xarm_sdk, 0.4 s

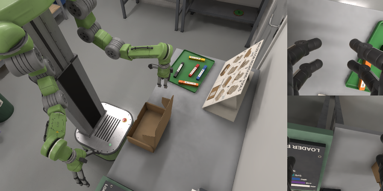R 389 -416 948, 24 6 -97, -24 97 0, 126, tips 19 -74 147, 18 74 147, -18 74 147, -18 -74 147. L 506 199 918, 1 1 -100, -15 99 1, 40, tips 19 28 147, 18 -28 147, -18 -27 147, -18 28 147. Base. Camera 796 -491 1900, -31 47 -83, 90 44 -9
right.set_servo_cartesian([388.8, -416.3, 948.4, 179.7, 14.3, -166.3])
right.set_gripper_position(850)
right.move_thumb(18.5, -74.2, 146.5)
right.move_index(18.4, 74.0, 146.5)
right.move_middle(-18.4, 74.1, 146.5)
right.move_ring(-18.4, -73.6, 146.6)
left.set_servo_cartesian([506.0, 198.7, 918.1, 179.6, 0.4, -171.2])
left.set_gripper_position(266)
left.move_thumb(18.5, 28.0, 146.8)
left.move_index(18.4, -27.5, 146.7)
left.move_middle(-18.4, -27.5, 146.6)
left.move_ring(-18.4, 28.1, 146.6)
base.move(0.0, 0.0, 0.0)

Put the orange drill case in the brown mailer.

right.set_servo_cartesian([393.9, -406.7, 950.3, 180.2, 13.8, -166.2])
right.set_gripper_position(849)
right.move_thumb(18.5, -74.4, 146.5)
right.move_index(18.4, 73.8, 147.0)
right.move_middle(-18.4, 74.0, 146.6)
right.move_ring(-18.4, -73.9, 147.0)
left.set_servo_cartesian([510.9, 207.8, 913.1, 180.2, -0.1, -171.1])
left.set_gripper_position(270)
left.move_thumb(18.4, 28.4, 147.3)
left.move_index(18.4, -27.4, 146.7)
left.move_middle(-18.4, -27.3, 146.6)
left.move_ring(-18.4, 28.0, 146.7)
base.move(48.7, 76.7, 0.0)
